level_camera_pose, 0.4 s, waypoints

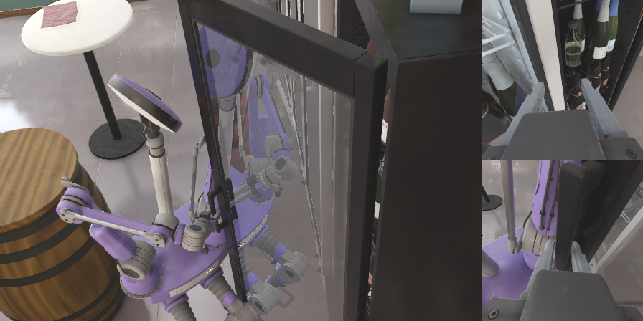R -258 1517 1318, 17 50 85, 98 0 -20, 25. L 84 1126 1586, 72 37 -58, -63 0 -78, 56. Camera 2464, -7 69 72, 99 11 0
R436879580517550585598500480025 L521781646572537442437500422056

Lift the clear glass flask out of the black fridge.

R436879579518550585598500479001 L522783635567543439433500426056
